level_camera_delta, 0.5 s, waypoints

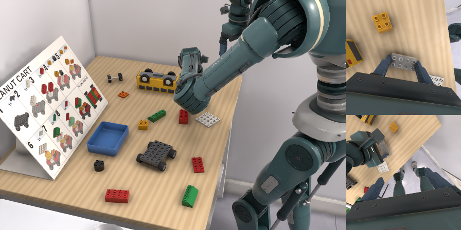R 220 626 1216, 0 100 0, 76 0 66, 110. L 102 822 1222, 18 97 17, 70 0 -72, 63. Base. Camera 840, 0 59 81, 100 -1 0

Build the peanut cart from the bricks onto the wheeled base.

L481450461500496500488 B500500500
